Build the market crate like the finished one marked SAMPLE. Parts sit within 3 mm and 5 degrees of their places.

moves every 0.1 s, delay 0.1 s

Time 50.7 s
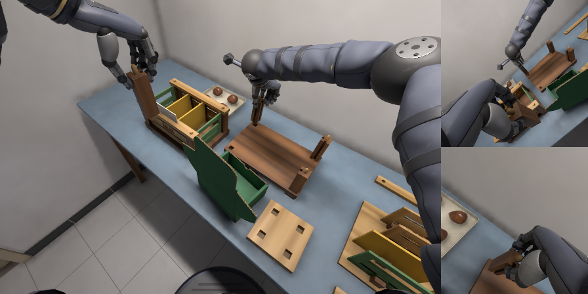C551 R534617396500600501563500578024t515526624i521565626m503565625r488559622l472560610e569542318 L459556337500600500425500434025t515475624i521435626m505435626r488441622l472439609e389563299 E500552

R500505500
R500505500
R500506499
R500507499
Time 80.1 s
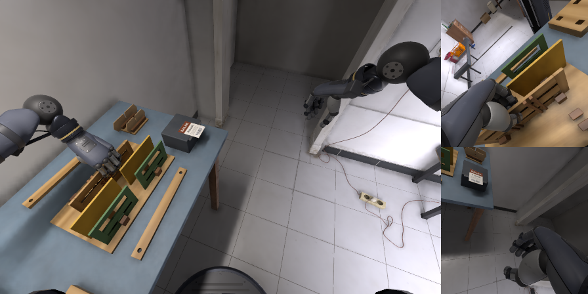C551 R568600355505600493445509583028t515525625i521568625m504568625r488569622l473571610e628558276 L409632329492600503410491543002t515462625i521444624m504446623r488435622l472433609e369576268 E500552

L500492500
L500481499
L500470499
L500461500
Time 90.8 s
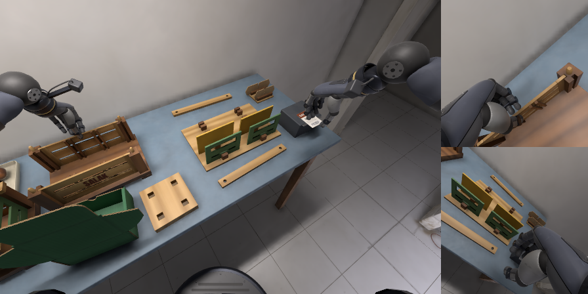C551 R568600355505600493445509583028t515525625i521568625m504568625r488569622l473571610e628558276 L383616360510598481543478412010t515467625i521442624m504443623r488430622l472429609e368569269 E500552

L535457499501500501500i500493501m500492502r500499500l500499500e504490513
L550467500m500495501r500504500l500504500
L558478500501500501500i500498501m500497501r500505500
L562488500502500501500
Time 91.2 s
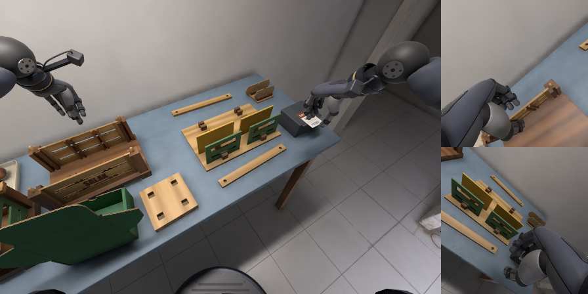C551 R568600355505600493445509583028t515525625i521568625m504568625r488569622l473571610e628558276 L400600360509598482543480412027t515475624i521433625m504433625r488429622l472428609e372567277 E500552

L562493499
L562496499501501500500
L563499499502501500500e527504532
L564501499502500501500e531504533
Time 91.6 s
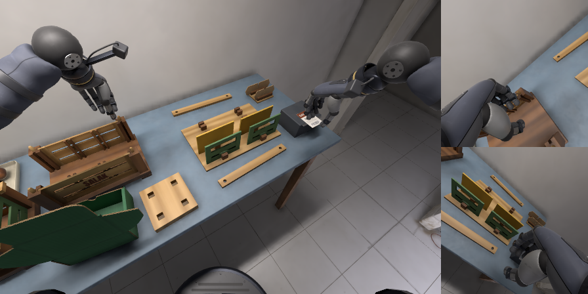C551 R568600355505600493445509583028t515525625i521568625m504568625r488569622l473571610e628558276 L427597359508599485543483411028t515475624i521432626m504432625r488431622l472429609e382569290 E500552

L563502499502500501500e535505533
L563504499e538501532
L563505499501500501500e537492530
L562507499502500501500e540486529
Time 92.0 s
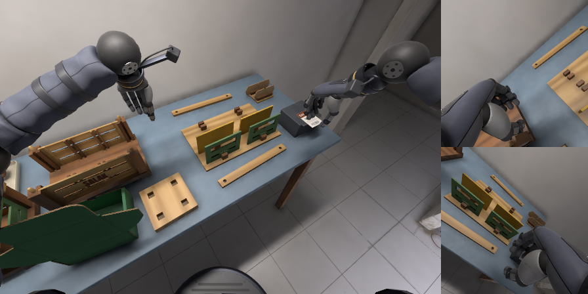C551 R568600355505600493445509583028t515525625i521568625m504568625r488569622l473571610e628558276 L455598359506599487543486411028t515475624i521432626m504432625r488431622l472429609e398569304 E500552

L562509499502500501500e542489526
L561513499502500500500e545490523
L560518499502500500500e547496519
L556525499502500500500
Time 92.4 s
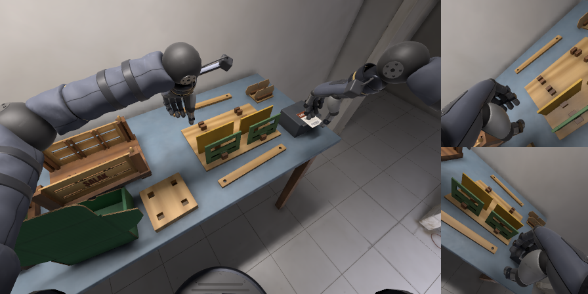C551 R568600355505600493445509583028t515525625i521568625m504568625r488569622l473571610e628558276 L481603359505599490544489411028t515475624i521432626m504432625r488431622l472429609e417565315 E500552

L550532499
L534539499501500500500
L518541500
L506533500501500500500
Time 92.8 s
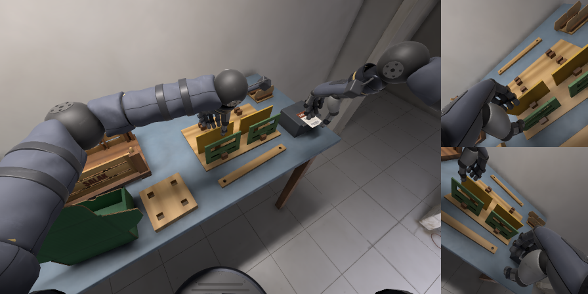C551 R568600355505600493444509583028t515525625i521568625m504568625r488569622l473571610e628558276 L500618359504600492544491410028t515475624i521432626m504432625r488431622l472429609e431573316 E500552

L501522500e501508498
L499511500
hold
hold
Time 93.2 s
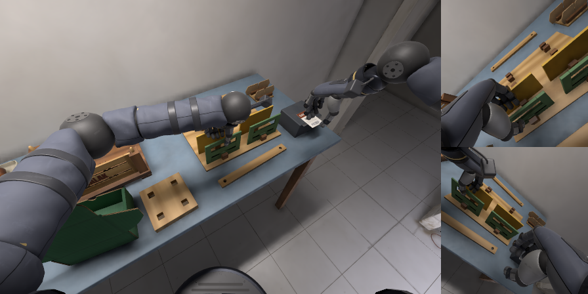C551 R568600355505600493444509583028t515525625i521568625m504568625r488569622l473571610e628558276 L501626359504600493544492410028t515475624i521432626m504432625r488431622l472429609e432575316 E500552

hold
Lt501495500i500502500m500503500r500503500l500504500
Lt500498501i501503500m500504499
Lt500497501i501503500m500504499r500503500
Lt500496501i500503500m500504499
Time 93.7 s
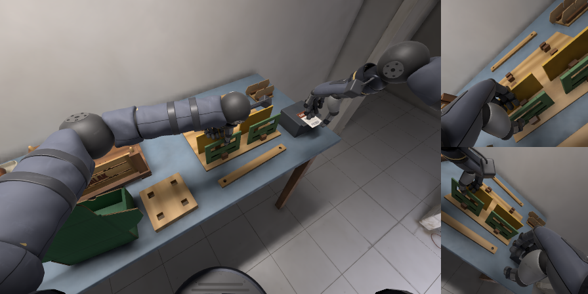C551 R568600355505600493445509583028t515525625i521568625m504568625r488569622l473571610e628558276 L501626359504600493544492410023t515472625i522434626m504435625r488434622l472432609e432575316 E500552

Lt500495500i500504499m500504499
Lt501494499i500504499m500504499
Lt501493499i500504499m500504499
hold
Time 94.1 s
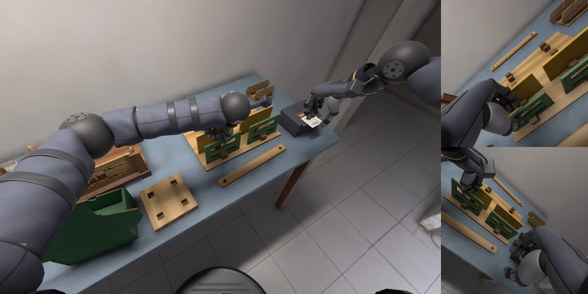C551 R568600355505600493445509583028t515525625i521568625m504568625r488569622l473571610e628558276 L501626359504600493544492410013t515467625i522439625m504440624r488435622l472433609e432575316 E500552

Lt501495500i499503500m500503500
Li499503500m500503500
Li499503499m500504499
Lt500498499i500505498m500504498
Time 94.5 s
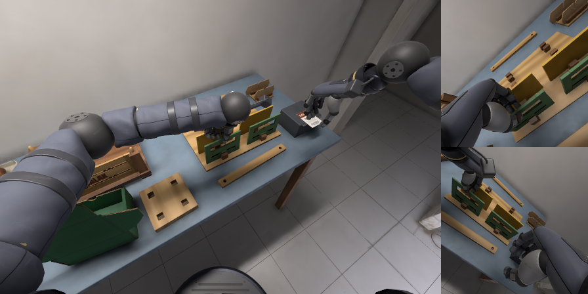C551 R568600355505600493445509583028t515525625i521568625m504568625r488569622l473571610e628558276 L501626359504600493544492410004t516462625i521442625m504443623r488435622l472433609e432575316 E500552

L500499499t499496499i500505498m500505498
L500490499t499495498m500505497
L500478500t499492498
L500466500t498491497m501505497
